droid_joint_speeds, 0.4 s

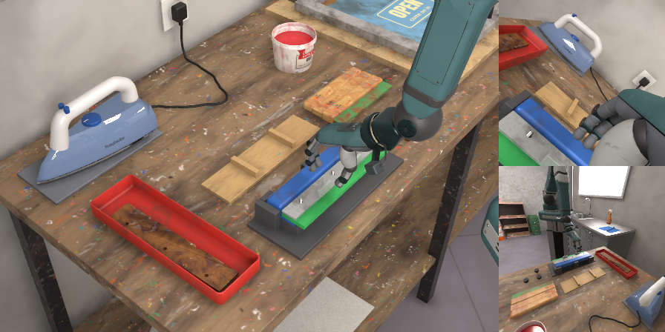R joints -40 42 130 -37 3, 423 326 106, 9 12 -99, 78 60 14, 41, tips 15 19 124, 21 75 125, 4 75 125. Torso joints 778. Base. Camera -442 640 955, 72 -14 -67, -20 -98 -1

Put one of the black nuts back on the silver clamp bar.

[0.00, -0.07, 0.02, 0.05, 0.00, 0.57, 0.000, 0.000, 0.000, 0.000, 0.000, 0.000, 0.000, 0.000, 0.000, 0.000, 0.000, 0.000, 0.000]
